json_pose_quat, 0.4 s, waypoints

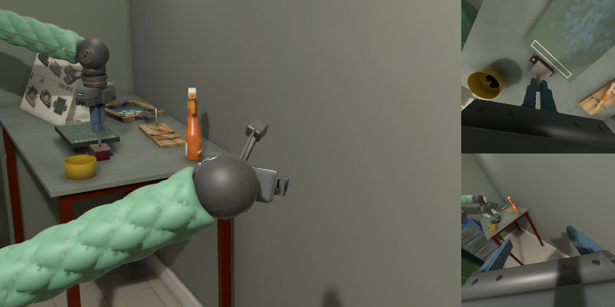R 817 -335 243, 34 90 -27, 91 -39 -13, 110. L 583 543 90, 1 -1 -100, 73 68 0, 9. Base. Camera 584 -1394 639, 18 93 -31, 98 -19 -1
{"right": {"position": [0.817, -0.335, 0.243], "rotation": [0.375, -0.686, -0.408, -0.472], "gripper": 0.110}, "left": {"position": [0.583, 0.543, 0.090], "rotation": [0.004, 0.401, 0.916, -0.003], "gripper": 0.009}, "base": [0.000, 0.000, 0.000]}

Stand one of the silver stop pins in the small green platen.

{"right": {"rotation": [0.375, -0.685, -0.408, -0.473]}, "left": {"position": [0.583, 0.543, 0.087], "gripper": 0.000}}
